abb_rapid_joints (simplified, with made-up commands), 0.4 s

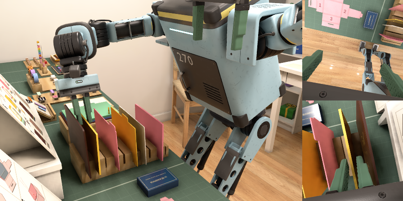R joints 109 4 -83 69 -88 77 -27, 551 89 156, -1 34 -94, 100 0 -1, 16. L joints 20 118 38 117 -49 102 -138, 330 354 402, 0 0 -100, 0 -100 0, 110. Torso joints 425. Base. Camera 738 810 506, -45 -81 -38, -87 49 0
T_ROB_R: MoveAbsJ [109.4,3.8,-82.6,68.5,-88.4,76.9,-26.8], v10, fine, tool0;
T_ROB_R: g_MoveTo 16.3;
T_ROB_L: MoveAbsJ [20.1,117.9,37.6,117.4,-49.5,101.9,-137.5], v10, fine, tool0;
T_ROB_L: g_MoveTo 110.0;
Set_torso [424.9];
Set_base [0.0,0.0,0.0];

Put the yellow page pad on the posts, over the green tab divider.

T_ROB_R: MoveAbsJ [109.0,3.8,-82.8,68.4,-88.6,76.6,-26.9], v20, fine, tool0;
T_ROB_R: g_MoveTo 0.3;
Set_base [0.0,0.1,0.0];
